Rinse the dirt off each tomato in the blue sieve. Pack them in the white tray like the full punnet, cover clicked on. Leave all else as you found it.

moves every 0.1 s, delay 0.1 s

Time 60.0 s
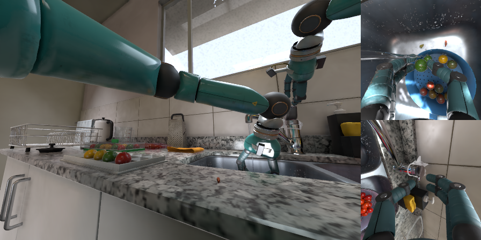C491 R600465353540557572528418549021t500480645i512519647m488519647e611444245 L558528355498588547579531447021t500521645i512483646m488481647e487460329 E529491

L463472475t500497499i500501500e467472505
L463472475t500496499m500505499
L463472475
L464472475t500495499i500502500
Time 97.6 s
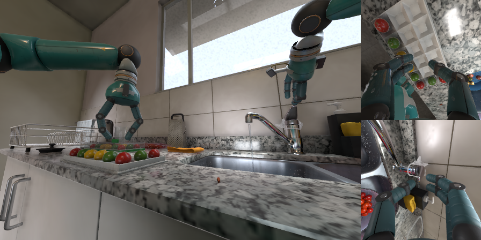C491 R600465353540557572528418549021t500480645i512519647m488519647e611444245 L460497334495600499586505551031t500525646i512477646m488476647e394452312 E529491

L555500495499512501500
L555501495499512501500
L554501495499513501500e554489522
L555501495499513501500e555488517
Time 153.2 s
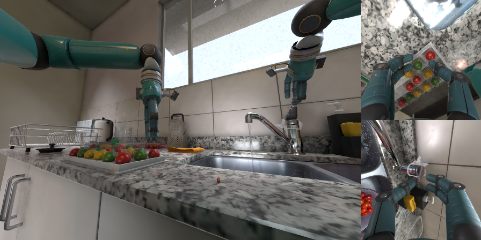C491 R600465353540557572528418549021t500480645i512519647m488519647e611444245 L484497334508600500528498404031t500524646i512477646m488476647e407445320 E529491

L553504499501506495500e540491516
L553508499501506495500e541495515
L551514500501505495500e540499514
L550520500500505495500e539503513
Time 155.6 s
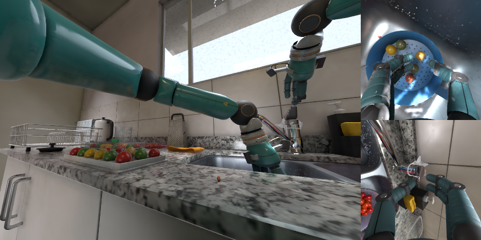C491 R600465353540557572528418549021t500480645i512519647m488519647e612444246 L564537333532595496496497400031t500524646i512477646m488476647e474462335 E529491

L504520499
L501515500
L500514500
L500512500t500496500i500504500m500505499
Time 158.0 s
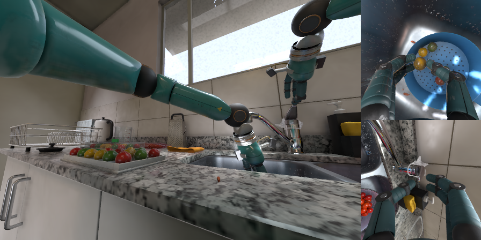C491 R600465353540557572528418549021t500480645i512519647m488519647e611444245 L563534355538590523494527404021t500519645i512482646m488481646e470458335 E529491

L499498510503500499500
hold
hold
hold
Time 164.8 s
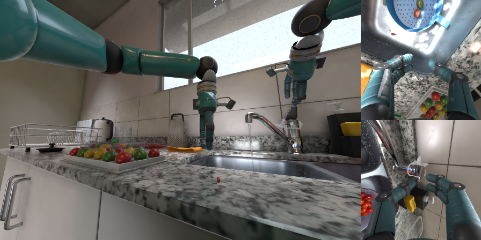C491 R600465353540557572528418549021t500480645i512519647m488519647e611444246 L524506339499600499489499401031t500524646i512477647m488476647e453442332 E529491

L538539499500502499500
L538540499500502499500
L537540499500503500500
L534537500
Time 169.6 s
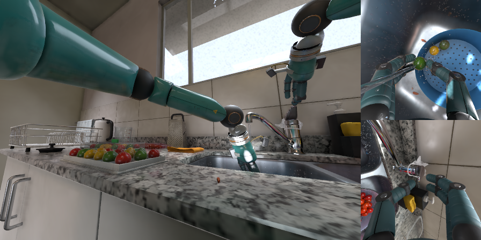C491 R600465353540557572528418549021t500480645i512519647m488519647e611444245 L561533359539589525495529405021t500519645i512481646m488480646e468459336 E529491

L464467497497499504500
L461462497496499505500
L460463496496498505500t500495498i500503499m500505499
L460462495497498505500
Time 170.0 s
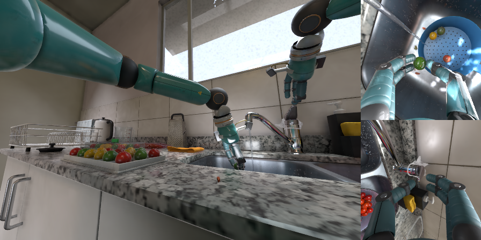C491 R600465353540557572528418549021t500480645i512519647m488519647e611444245 L547519358534591522494526404021t500519645i512481646m488480646e455450335 E529491

L459463496497499505500t500494498m500506499
L458466496496499505500
L455472496496499505500e465488490
L451478495496499505500i500504499e463492489
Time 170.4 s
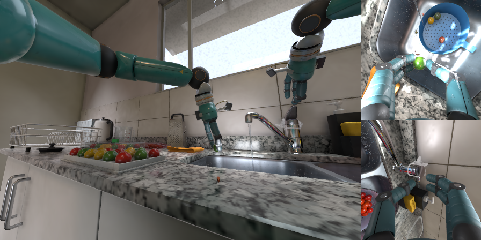C491 R600465353540557572528418549021t500480645i512519647m488519647e611444245 L526502355527595518495520402021t500518645i512482646m488480647e436442331 E529491

L448484495496498505500e460497488
L447492495496498505500e460503488
L446496495497499505500e460505486
L446498494497499505500
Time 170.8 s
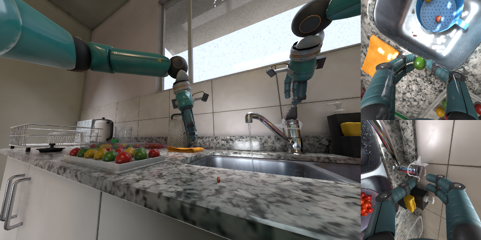C491 R600465353540557572528418549021t500480645i512519647m488519647e611444245 L507496353521597514496515401020t500518645i512482646m488480647e423442327 E529491

L446499494497499505500
L446499495496499505500
L445499495496499505500
L446499494496499505500
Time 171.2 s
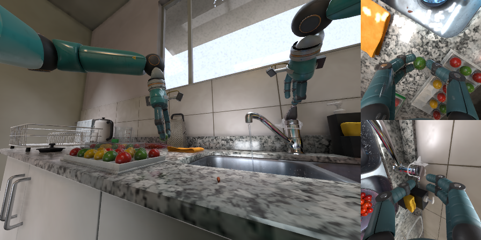C491 R600465353540557572528418549021t500480645i512519647m488519647e611444245 L480496350514599509496510401020t500518645i512482646m488480647e401448317 E529491

L446499494497498505500
L446499495497498505500
L446500495497499505500
L447503495496499505500t500495499i500502500
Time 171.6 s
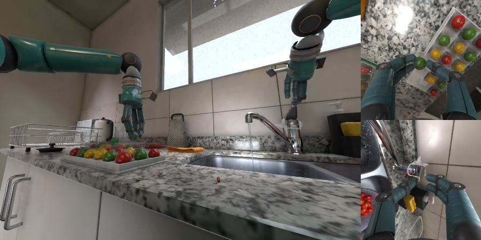C491 R600465353540557572528418549021t500480645i512519647m488519647e611444245 L459496348508600505498506400020t500518645i512482646m488480647e391453310 E529491

L451506495497499505500i500503499
L462509496497499504500
L474509497498499503500t500497499i500502500m500504499
L487506499i500501500
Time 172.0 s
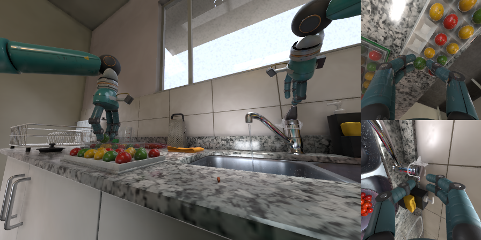C491 R600465353540557572528418549021t500480645i512519647m488519647e612444245 L438499345501600500499500400020t500518645i512482646m488480647e381459298 E529491

L496502500
hold
hold
L500500500
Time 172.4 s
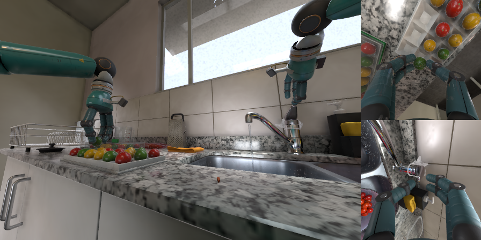C491 R600465353540557572528418549021t500480645i512519647m488519647e611444245 L435499345500600500500500400021t500519645i512482646m488480647e381459298 E529491

hold
L500503500
L500508500
L500512500
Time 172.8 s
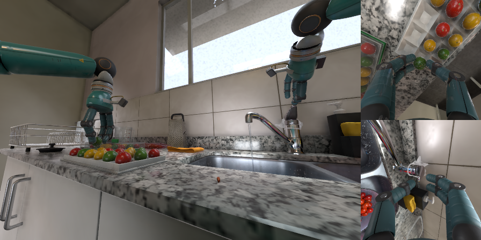C491 R600465353540557572528418549021t500480645i512519647m488519647e611444245 L435500345500600500500500400021t500519645i512482646m488480647e381459298 E529491

L500513500
L500511499t500498499m500502499
L500507500t500499500i500501500m500501500
L500503500t500502500i500498500m500498500
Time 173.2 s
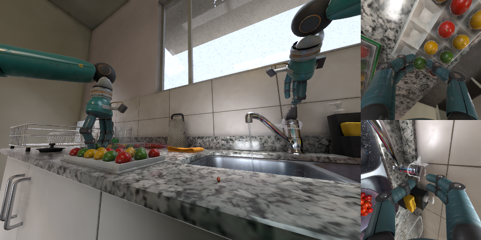C491 R600465353540557572528418549021t500480645i512519647m488519647e611444245 L435505345500600500500500400021t500519645i512482646m488480647e380460297 E529491

Lt500503500i500497500m500497500
Lt500504500i500495500m500496500
Lt500504500i500497500
Li500498500m500499500
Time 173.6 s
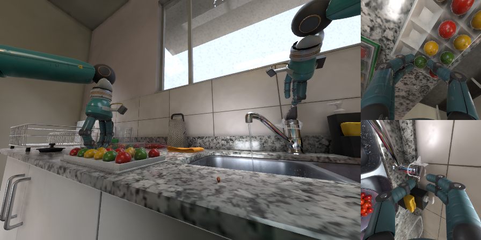C491 R600465353540557572528418549021t500480645i512519647m488519647e611444245 L435506345500600500500500400028t500522646i512478646m488476647e380460297 E529491

Li500499500
hold
hold
hold
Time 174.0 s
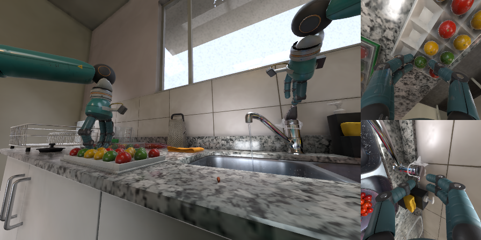C491 R600465353540557572528418549021t500480645i512519647m488519647e611444245 L435506345500600500500500400031t500524646i512477647m488476647e380460297 E529491

hold
hold
hold
hold
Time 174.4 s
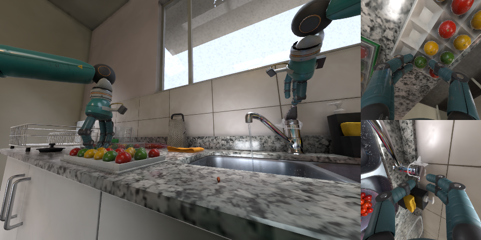C491 R600465353540557572528418549021t500480645i512519647m488519647e611444245 L435506345500600500500500400031t500524646i512477647m488476647e380460297 E529491

hold
hold
hold
hold
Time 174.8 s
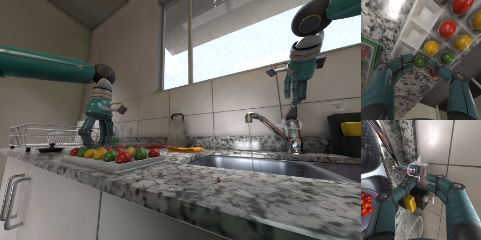C491 R600465353540557572528418549021t500480645i512519647m488519647e611444245 L435506345500600500500500400031t500524646i512477647m488476647e380460297 E529491

hold
hold
hold
hold
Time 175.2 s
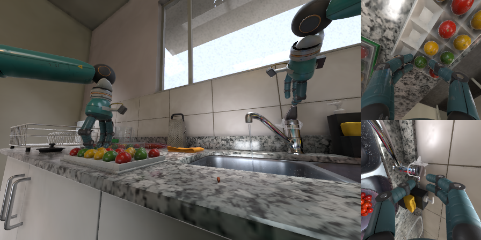C491 R600465353540557572528418549021t500480645i512519647m488519647e611444245 L435506345500600500500500400031t500524646i512477647m488476647e380460297 E529491

hold
hold
hold
hold
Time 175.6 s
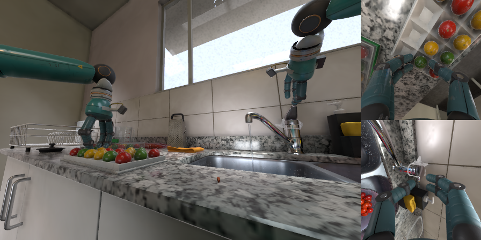C491 R600465353540557572528418549021t500480645i512519647m488519647e611444245 L435506345500600500500500400031t500524646i512477647m488476647e380460297 E529491

hold
hold
hold
hold
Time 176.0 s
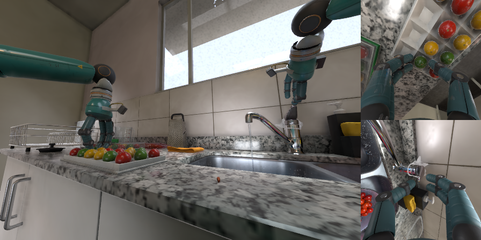C491 R600465353540557572528418549021t500480645i512519647m488519647e611444245 L435506345500600500500500400031t500524646i512477647m488476647e380460297 E529491

hold
hold
hold
hold
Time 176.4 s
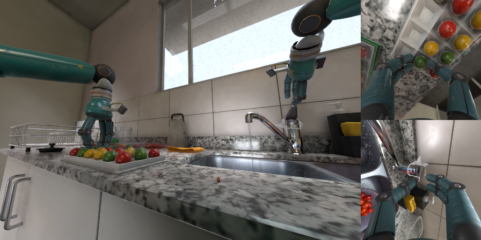C491 R600465353540557572528418549021t500480645i512519647m488519647e611444245 L435506345500600500500500400031t500524646i512477647m488476647e380460297 E529491

hold
hold
hold
hold
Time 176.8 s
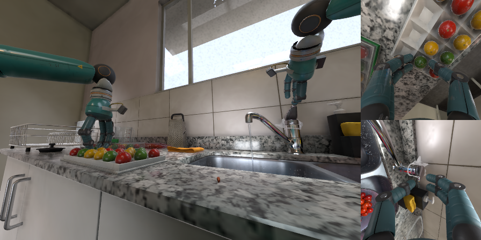C491 R600465353540557572528418549021t500480645i512519647m488519647e611444245 L435506345500600500500500400031t500524646i512477647m488476647e380460297 E529491

L501488500
L504477500
L517477499500495498500
L531484497500489497500
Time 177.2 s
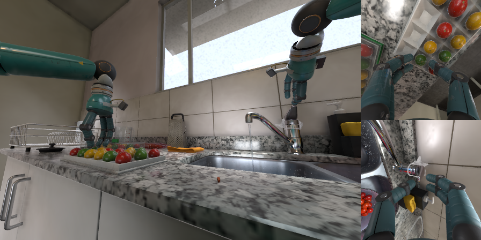C491 R600465353540557572528418549021t500480645i512519647m488519647e611444245 L436501345500600500500500400031t500524646i512477647m488476647e381459298 E529491

L542492496501485495500
L547497495501483494500
L549500495501483494500
L550500495501483494500
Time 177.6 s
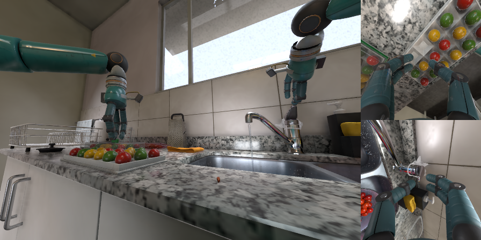C491 R600465353540557572528418549021t500480645i512519647m488519647e611444245 L455496343507600502523501403031t500524646i512477647m488476647e389454307 E529491

L550500495500483494500
L550499495500482494500e524485519
L549499495501482493500e525485517
L549499495502483493500
